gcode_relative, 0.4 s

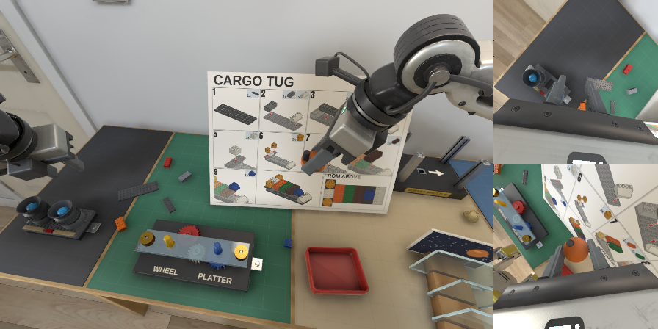R 381 -157 979, 22 31 -93, 81 -59 0, 44. L 444 329 934, 40 11 -91, 26 -97 0, 37. Base. Camera 119 -8 1263, 67 -7 -74, -10 -100 0

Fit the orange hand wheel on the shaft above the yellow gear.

T1 G91 G1 X-21.1 Y107.1 Z-20.3 A0.8 B-0.4 C25.8 S34.0
